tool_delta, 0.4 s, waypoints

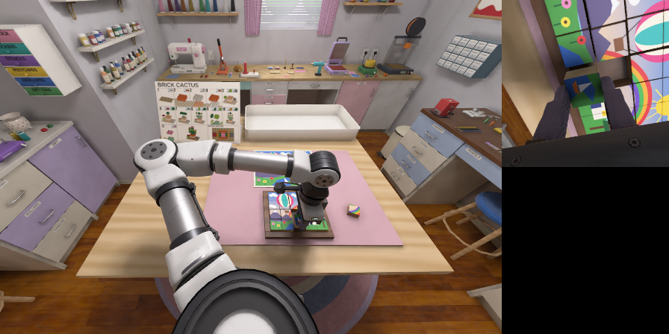R 157 501 271, 0 100 0, 0 0 100, 35. Base. Camera 575, 0 71 71, 100 0 0

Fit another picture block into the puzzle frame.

R499500508500500500495 B500500500
